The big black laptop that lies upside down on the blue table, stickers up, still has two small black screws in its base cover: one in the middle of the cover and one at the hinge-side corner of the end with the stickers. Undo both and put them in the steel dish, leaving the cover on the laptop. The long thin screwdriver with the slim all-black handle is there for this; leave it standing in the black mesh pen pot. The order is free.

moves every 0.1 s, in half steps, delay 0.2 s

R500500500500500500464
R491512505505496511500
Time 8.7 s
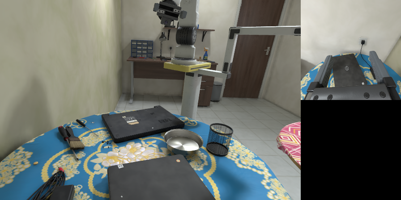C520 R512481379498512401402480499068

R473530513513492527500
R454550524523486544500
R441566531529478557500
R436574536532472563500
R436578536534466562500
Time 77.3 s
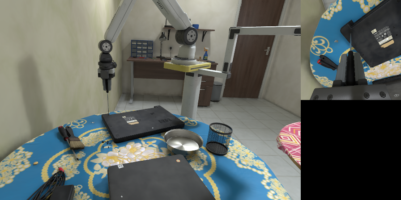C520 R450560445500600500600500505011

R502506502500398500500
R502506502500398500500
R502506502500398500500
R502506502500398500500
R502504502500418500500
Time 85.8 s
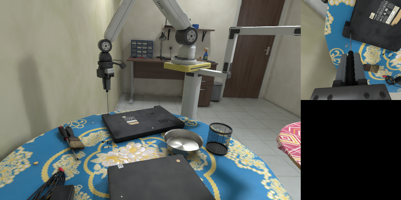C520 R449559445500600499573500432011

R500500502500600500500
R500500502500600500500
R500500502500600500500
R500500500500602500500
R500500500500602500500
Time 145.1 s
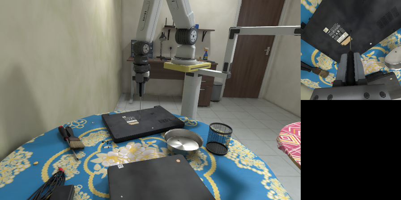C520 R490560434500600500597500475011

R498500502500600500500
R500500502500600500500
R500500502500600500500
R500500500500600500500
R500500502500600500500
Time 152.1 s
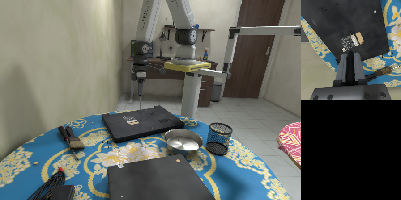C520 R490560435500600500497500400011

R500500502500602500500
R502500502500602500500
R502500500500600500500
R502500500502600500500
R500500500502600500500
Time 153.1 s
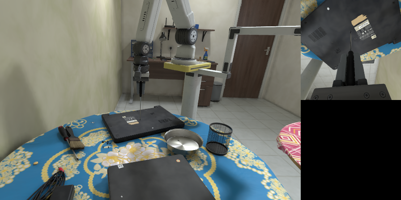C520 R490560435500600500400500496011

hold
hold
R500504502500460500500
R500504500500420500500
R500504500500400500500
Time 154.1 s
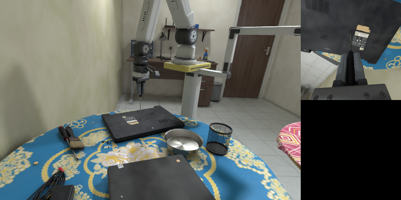C520 R490560435500600500440500420011

R500504498500398500500
R500504498500396500500
R500504500500398500500
R500504500500398500500
R502504500500398500500
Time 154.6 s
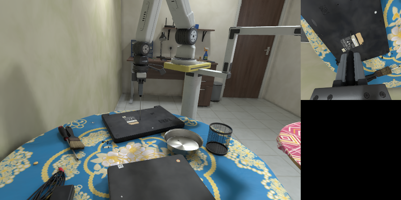C520 R490560435500600500525500403011

R502504500500398500500
R502504500500398500500
R502504500500398500500
R502506500500396500500
R502506500500396500500
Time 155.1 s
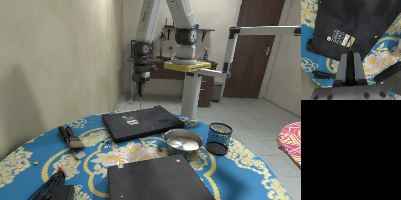C520 R490560434500600500591500457011

R502504500500398500500
R502506502500398500500
R502506502500398500500
R502506502500398500500
R502506502500398500500
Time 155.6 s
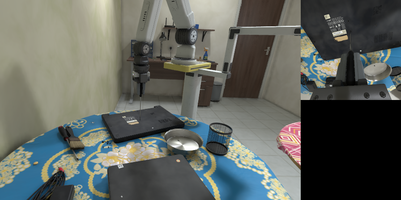C520 R491560434500600500590500544011

R502506502500396500500
R502506502500396500500
R502506504500398500500
R502506504500398500500
R500502502500420500500
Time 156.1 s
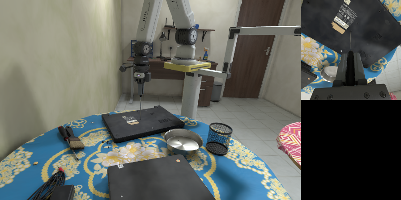C520 R491560434500600500522500598011

R500498500500456500500
R500496500500506500500
R500496498500556500500
R500498498500588500500
R498500498500598500500
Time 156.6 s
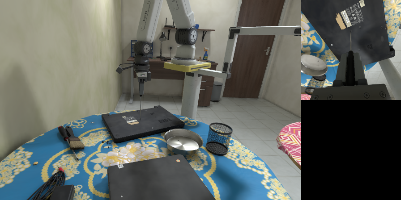C520 R491560435500600500487500599011

R498500498500600500500
R500500498500600500500
R500500498500600500500
R500500498500600500500
R498500500500602500500
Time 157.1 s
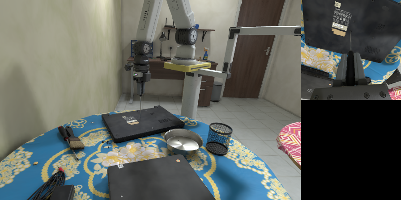C520 R491560434500600500574500567011

R498500500500602500500
R498500500500600500500
R498500500500600498500
R498500500500600498500
R498500500502600500500
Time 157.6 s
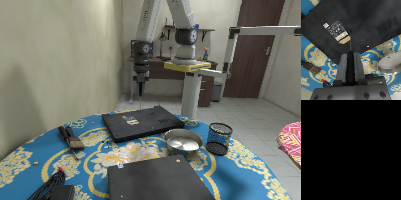C520 R490560434500600500600500492011

R500500500502600500500
R500500502500600500500
R500500502500600500500
R498498502500600500500
R498498502500602500500
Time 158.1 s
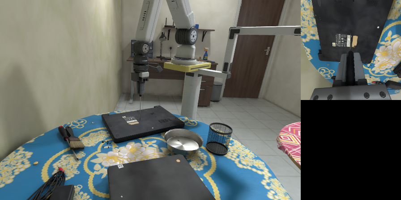C520 R490560434500600500556500417011

R500500502500602500500
R500500502500600500500
R500500500500600500500
R500500500500600500500
R502500502500600500500
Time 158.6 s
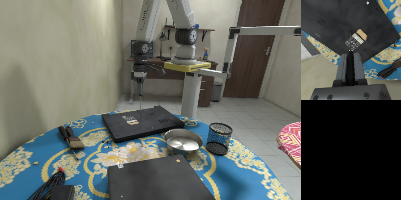C520 R490559435500600500470500404011

R502500502502600500500
R500500500502600500500
R500502500500602500500
R502504502500592500500
R502506502500554500500
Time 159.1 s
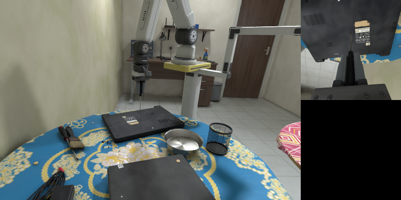C520 R490560435500600500407500463011

R502506502
R502504500500500500500
hold
hold
R500504500500492500500
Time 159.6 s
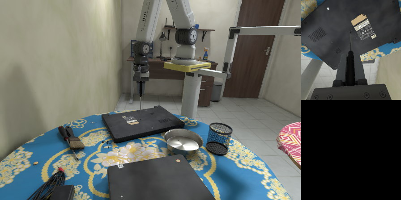C520 R490560435500600500400500496011

R500504500500460500500
R500504500500422500500
R500504500500402500500
R498504500500398500500
R498504500500398500500
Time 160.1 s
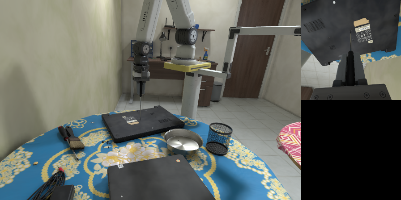C520 R490560435500600500408500461011

R500504500500398500500
R500504498500398500500
R500504498500398500500
R500504498500398500500
R500504500500398500500
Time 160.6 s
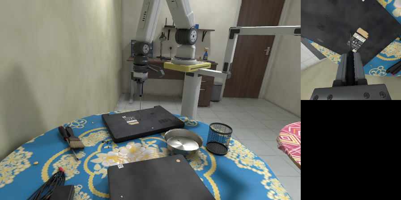C520 R490560435500600500472500404011

R502504500500398500500
R502504500500398500500
R502504500500398500500
R502506500500398500500
R502506500500396500500
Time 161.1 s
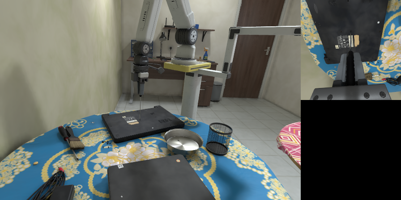C520 R490560434500600500556500417011

R502504500500396500500
R502506500500398500500
R502506500500398500500
R502506500500398500500
R502506502500398500500
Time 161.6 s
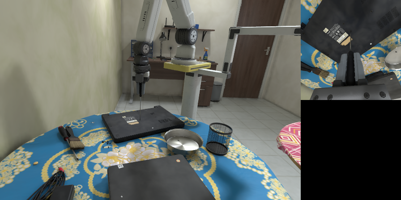C520 R490560434500600500600500501011

R502506502500396500500
R502506502500396500500
R502506502500398500500
R502506502500398502500
R502506502500398502500
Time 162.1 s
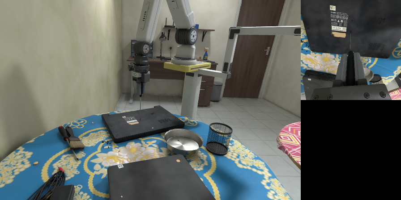C520 R491560434500600500569500573011

R500506502500398500500
R500506502500398500500
R500502502500418500500
R500498500500456500500
R500496500500506500500
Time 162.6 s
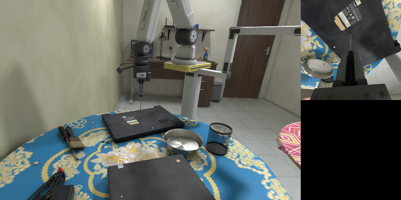C520 R491560435500600500489500599011

R498496498500556500500
R500498498500588500500
R500500498500598500500
R500500498500600500500
R498500498502600500500
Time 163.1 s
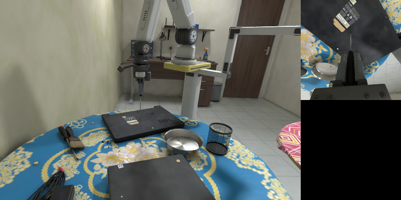C520 R491560434500600500521500598011

R498500498502600500500
R500500500500600500500
R500500500500600500500
R498500500500602500500
R498500498500602500500
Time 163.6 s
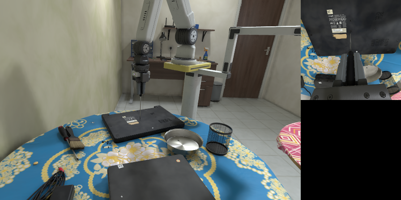C520 R491560434500600500593500536011

R498500500500600500500
R498500500502600500500
R498500500502600500500
R500500500500600500500
R500500502500600500500
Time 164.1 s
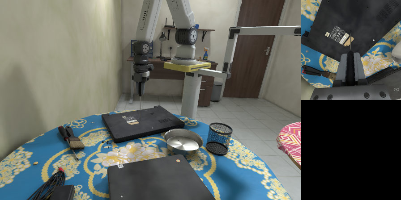C520 R490560434500600500591500458011

R498498502500600500500
R498498502500600500500
R500500502500602500500
R500500502500602500500
R500500502500600500500
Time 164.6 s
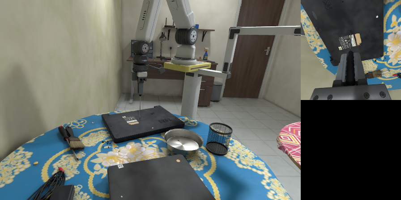C520 R490559435500600500524500403011

R500500502500600500500
R500500502500600500500
R500500500500600500500
R502500500502600500500
R502500500502600500500
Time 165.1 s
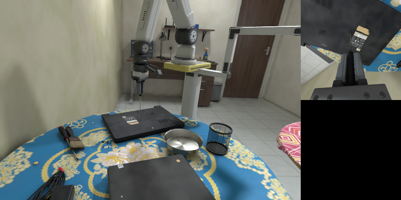C520 R490559435500600500439500421011

R502502500500602500500
R502504500500592500500
R502506502500554500500
R500506502
R500504502500500500500
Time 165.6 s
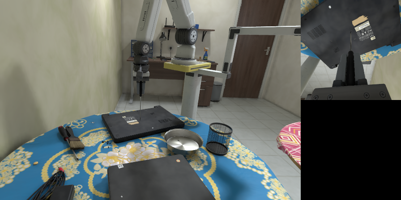C520 R490560435500600500400500493011

hold
hold
R500504500500460500500
R500504500500420500500
R500506500500400500500
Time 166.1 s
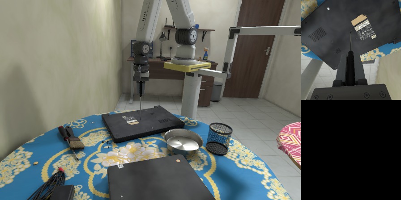C520 R490560435500600500400500493011

R500506500500398500500
R500504500500398500500
R500506500500396500500
R500506500500396500500
R500506498500398500500
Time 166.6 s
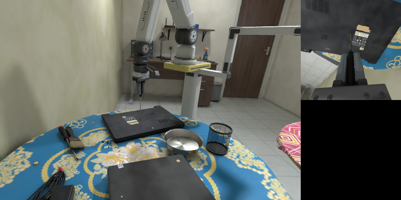C520 R490560435500600500447500415011

R500506498500398500500
R500506498500398500500
R500506500500398500500
R502506500498398500500
R502506500498398500500
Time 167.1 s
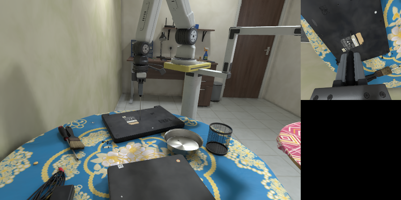C520 R490560435500600500524500403011

R502506500500398500500
R502506498500396500500
R502506500500396500500
R502506500500398500500
R502506500500398500500
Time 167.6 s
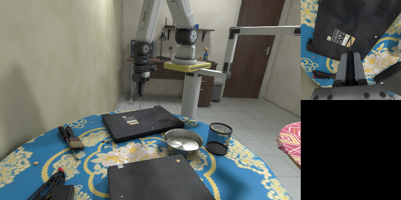C520 R490560434500600500594500466011

R504506500500398500500
R504506502500398500500
R502506502500398500500
R502506502500396500500
R502506502500396500500
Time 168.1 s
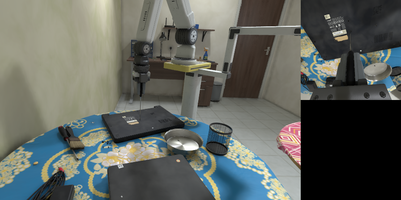C520 R491560434500600500590500544011

R502506502500398500500
R502506502500398500500
R500506504500398500500
R500506504500398500500
R500502502500420500500
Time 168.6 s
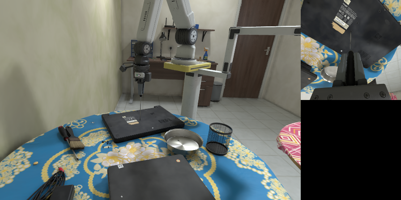C520 R491560435500600500513500599011

R500498500500456500500
R500496498502506500500
R500496498500556500500
R500498498500588500500
R500500498500598500500
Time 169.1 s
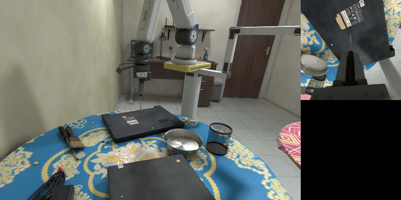C520 R491560435500600500488500599011

R498500498500600500500
R498500498500600500500
R498500500500600500500
R500500500500600500500
R500500500500600500500
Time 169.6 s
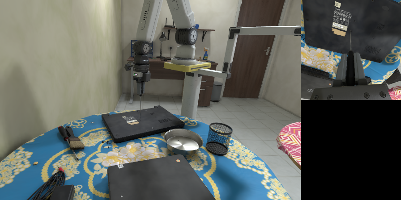C520 R491559434500600500568500573011

R498500498500600500500
R498500498500602500500
R498500500500602500500
R500500502500600498500
R500500502500600498500
